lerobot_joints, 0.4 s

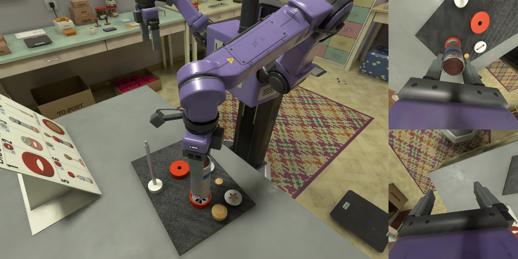R joints 154 39 60 104 99 118 -165, 397 -151 259, 0 0 -100, 0 100 0, 94. L joints 160 24 -1 86 3 -88 154, 516 391 159, -1 0 -100, -76 -65 1, 48. Torso joints 584. Base. Camera 699 669 561, -39 -65 -66, -85 52 -1
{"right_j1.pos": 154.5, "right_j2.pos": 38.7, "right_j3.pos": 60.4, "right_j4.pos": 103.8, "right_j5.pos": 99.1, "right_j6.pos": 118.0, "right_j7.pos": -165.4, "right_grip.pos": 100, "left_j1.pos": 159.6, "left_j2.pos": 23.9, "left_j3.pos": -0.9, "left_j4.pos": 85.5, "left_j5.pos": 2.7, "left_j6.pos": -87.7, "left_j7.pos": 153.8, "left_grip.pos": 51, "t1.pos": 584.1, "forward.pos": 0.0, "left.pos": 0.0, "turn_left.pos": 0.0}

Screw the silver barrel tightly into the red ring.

{"right_j1.pos": 154.5, "right_j2.pos": 38.7, "right_j3.pos": 60.4, "right_j4.pos": 103.8, "right_j5.pos": 99.1, "right_j6.pos": 118.0, "right_j7.pos": -165.4, "right_grip.pos": 100, "left_j1.pos": 158.9, "left_j2.pos": 24.2, "left_j3.pos": -1.2, "left_j4.pos": 86.6, "left_j5.pos": 1.6, "left_j6.pos": -85.4, "left_j7.pos": 153.0, "left_grip.pos": 40, "t1.pos": 584.1, "forward.pos": 0.0, "left.pos": 0.0, "turn_left.pos": 0.0}
